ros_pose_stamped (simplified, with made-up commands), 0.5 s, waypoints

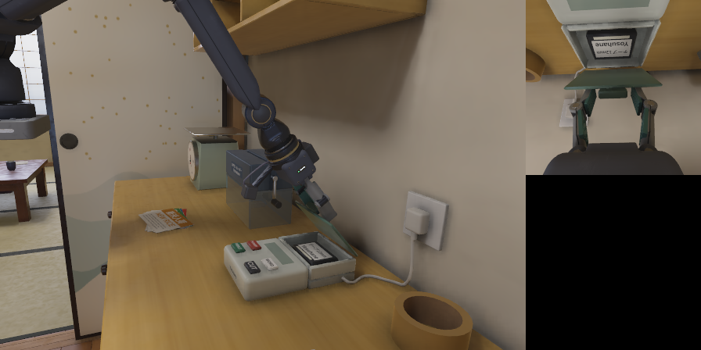R 666 -200 829, 57 0 -82, 0 100 0, 58. Camera 328 -737 1047, 37 90 -24, 93 -37 3
pose: {position: {x: 0.6664, y: -0.1999, z: 0.8287}, orientation: {x: 0.001, y: 0.954, z: 0.001, w: 0.301}}
gripper: {position: 0.0582}

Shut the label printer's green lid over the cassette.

pose: {position: {x: 0.6342, y: -0.1998, z: 0.7724}, orientation: {x: 0.001, y: 0.981, z: 0.001, w: 0.195}}
